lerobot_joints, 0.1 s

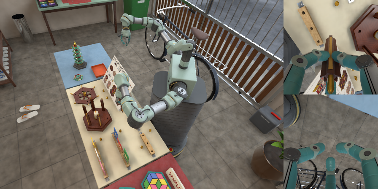R joints 119 53 -110 73 -117 122 -140, 531 -430 306, 0 0 -100, 44 -90 0, 24, tips 0 -20 147, 17 10 147, -17 10 147. L joints 106 52 -90 117 -116 118 71, 422 244 251, 0 -1 -100, 72 70 0, 8, tips 0 11 145, 9 -6 146, -12 -7 146. Torso joints 320. Base. Camera 241 993 1241, 4 -65 -76, -99 -14 7
{"right_j1.pos": 119.2, "right_j2.pos": 52.5, "right_j3.pos": -109.9, "right_j4.pos": 73.2, "right_j5.pos": -117.0, "right_j6.pos": 122.5, "right_j7.pos": -139.5, "right_grip.pos": 17, "right_thumb_x.pos": 0.0, "right_thumb_y.pos": -20.3, "right_thumb_z.pos": 146.8, "right_index_x.pos": 17.2, "right_index_y.pos": 9.7, "right_index_z.pos": 146.6, "right_middle_x.pos": -17.2, "right_middle_y.pos": 9.7, "right_middle_z.pos": 146.7, "left_j1.pos": 105.6, "left_j2.pos": 52.0, "left_j3.pos": -89.9, "left_j4.pos": 117.4, "left_j5.pos": -115.7, "left_j6.pos": 118.2, "left_j7.pos": 70.5, "left_grip.pos": 5, "left_thumb_x.pos": 0.0, "left_thumb_y.pos": 10.6, "left_thumb_z.pos": 145.2, "left_index_x.pos": 9.3, "left_index_y.pos": -5.6, "left_index_z.pos": 145.5, "left_middle_x.pos": -12.2, "left_middle_y.pos": -7.1, "left_middle_z.pos": 145.6, "t1.pos": 319.9, "forward.pos": 0.0, "left.pos": 0.0, "turn_left.pos": 0.0}

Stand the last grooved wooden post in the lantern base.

{"right_j1.pos": 119.2, "right_j2.pos": 52.6, "right_j3.pos": -109.9, "right_j4.pos": 73.2, "right_j5.pos": -117.0, "right_j6.pos": 122.5, "right_j7.pos": -139.5, "right_grip.pos": 17, "right_thumb_x.pos": 0.0, "right_thumb_y.pos": -20.5, "right_thumb_z.pos": 146.9, "right_index_x.pos": 17.4, "right_index_y.pos": 9.7, "right_index_z.pos": 146.8, "right_middle_x.pos": -17.3, "right_middle_y.pos": 10.1, "right_middle_z.pos": 146.9, "left_j1.pos": 104.5, "left_j2.pos": 49.9, "left_j3.pos": -89.6, "left_j4.pos": 109.0, "left_j5.pos": -118.5, "left_j6.pos": 120.1, "left_j7.pos": 82.7, "left_grip.pos": 14, "left_thumb_x.pos": 0.0, "left_thumb_y.pos": -11.8, "left_thumb_z.pos": 130.3, "left_index_x.pos": -19.5, "left_index_y.pos": 10.1, "left_index_z.pos": 121.6, "left_middle_x.pos": 18.2, "left_middle_y.pos": 10.9, "left_middle_z.pos": 121.0, "t1.pos": 319.9, "forward.pos": 0.0, "left.pos": 0.0, "turn_left.pos": 0.0}
